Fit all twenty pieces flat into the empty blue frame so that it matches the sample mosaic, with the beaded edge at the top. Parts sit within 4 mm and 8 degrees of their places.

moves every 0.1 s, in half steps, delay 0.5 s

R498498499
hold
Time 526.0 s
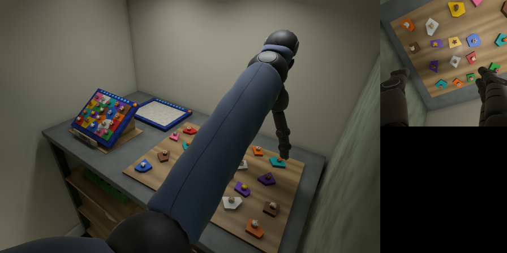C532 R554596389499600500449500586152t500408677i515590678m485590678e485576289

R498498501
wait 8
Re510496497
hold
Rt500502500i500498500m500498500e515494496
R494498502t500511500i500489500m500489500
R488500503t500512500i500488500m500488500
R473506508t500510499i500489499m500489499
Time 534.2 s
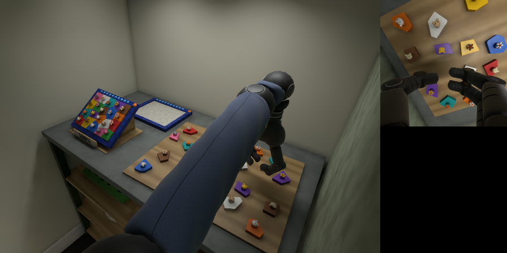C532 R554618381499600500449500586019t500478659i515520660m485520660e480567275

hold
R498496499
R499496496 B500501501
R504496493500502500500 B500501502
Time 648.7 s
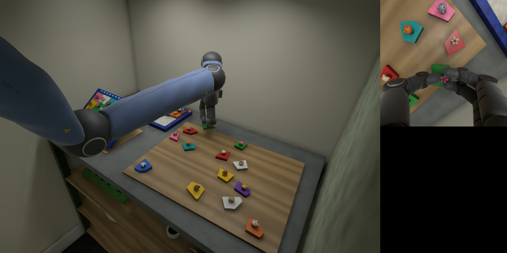C532 R517625456500600500492500600004t500483658i515509660m485510660e433576364

R410496576502534499500
R410496576502534501500
R408496579502532501500
R408496579502532499500
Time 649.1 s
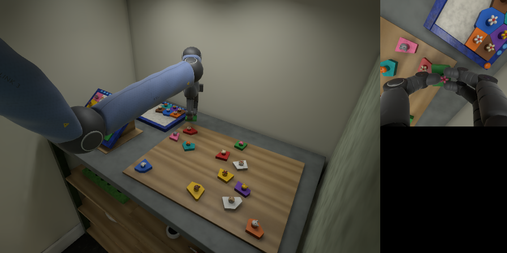C532 R498625472500600499518501598004t500483658i515509660m485510660e429575368

R415496573502532499500
R425498564502528501500
R439502549502524501500
R454502536504518499500
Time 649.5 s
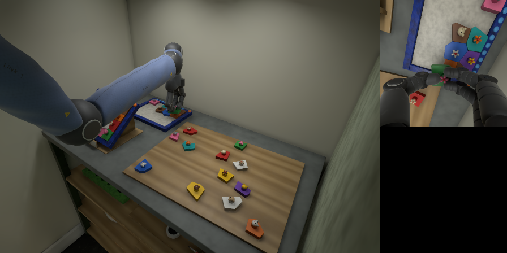C532 R476625492500600499545501589004t500483658i515509660m485510660e426572374

R471502521502510499500
R482500511502504499500
R491504505
R496512501
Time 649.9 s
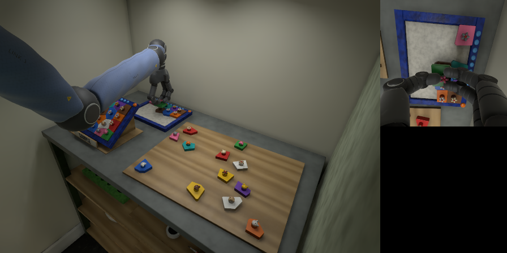C532 R461625506500600499563501578004t500483658i515509660m485510660e423567382

R499512498
R499510498
R498506499
hold
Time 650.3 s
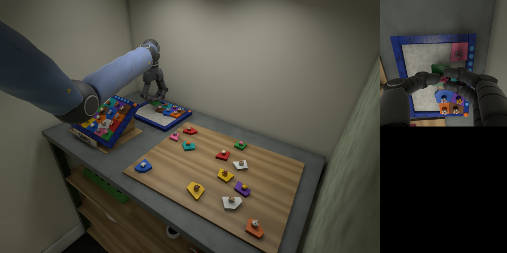C532 R456627510500600500567500574004t500483658i515509660m485510660e422566384

hold
hold
hold
R498498499
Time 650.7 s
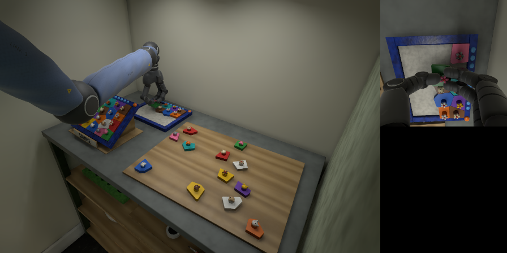C532 R456630510500600500567500574004t500483658i515509660m485510660e422566384

hold
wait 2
R496496501500502500500
R493498504
R492502502
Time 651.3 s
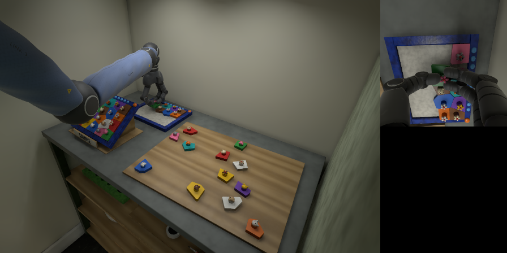C532 R456630510500600500567500574004t500483658i515509660m485510660e422566384

R496506499
R499506496
R499504498
R500504500t500503500i500498499
R500504500
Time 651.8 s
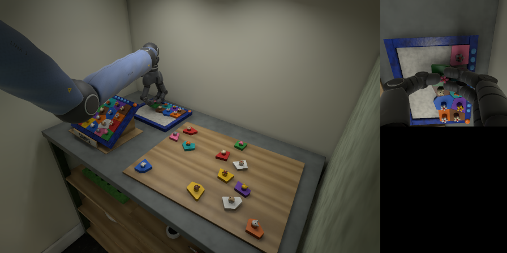C532 R456631511500600500567500574004t500483658i515509660m485510660e422566385

R502504499
R501502498500500500500
Rt500503498i500497499m500496499
R498498499
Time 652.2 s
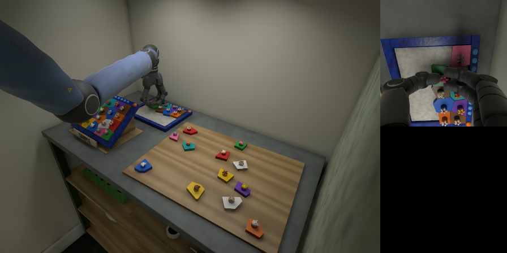C532 R456633511500600500567500574004t500483658i515509660m485510660e423565385

R498498499
hold
hold
hold
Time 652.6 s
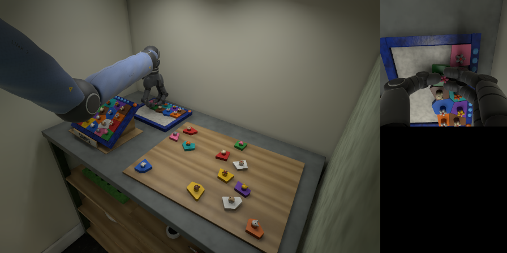C532 R457634511500600500567500574004t500483659i515508659m485510660e423565385

hold
Rt500502499i500499499m500498499
Rt500500501i500499500m500499500
Rt500498500i500502500m500502500
Rt500497500i500503500m500503500
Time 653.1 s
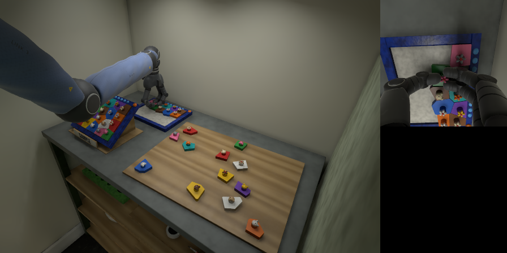C532 R457634511500600500567500574005t500482659i515508660m485511660e423565385

R498496499t500496500i500504500m500504500
Rt500496500i500504500m500504500
Rt500499500i500503500
Rt500502500i500505500m500504500
hold
Rm500502500
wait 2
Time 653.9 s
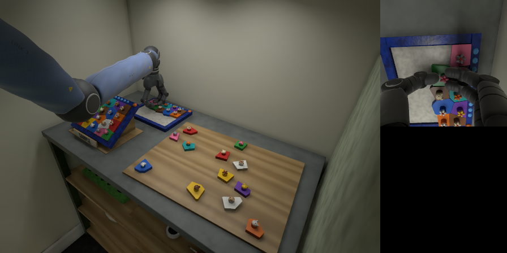C532 R456634511500600500567500574013t500478659i515512660m485514660e423565385

R498490499
R498482499
R501474496
R504466491
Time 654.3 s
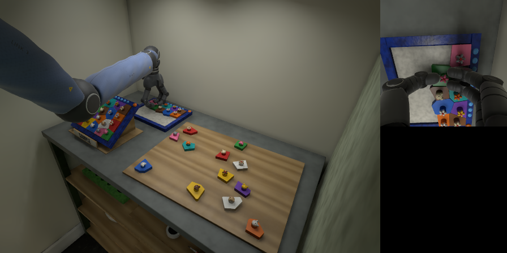C532 R456634511500600500567500574014t500481659i515517660m485518660e423565385

R510464483
R521470471
R536480452498498501500
R550490435
R562496419498496501500
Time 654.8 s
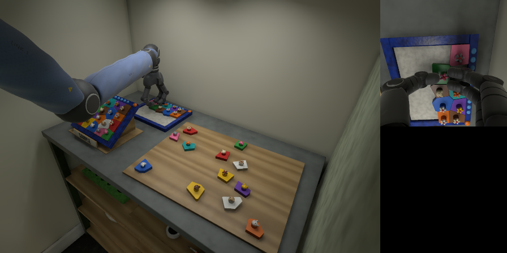C532 R457630510500600500567500574014t500481659i515517660m485518660e423566384

R573496408500496500500
R577496400499496498500e511528451
R577498400498496499500e510524455
R577498400498496499500e512522457
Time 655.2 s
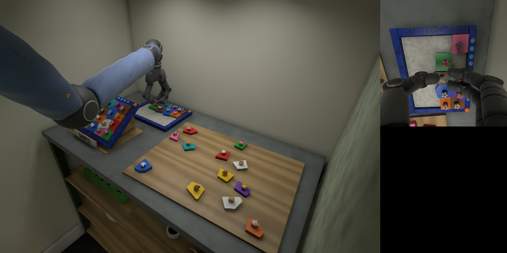C532 R463625502500600500567500575014t500481659i515517660m485518660e423571378

R580498402498496501500
R580498402498496501500
R577498400498496499500
R577496400498494499500
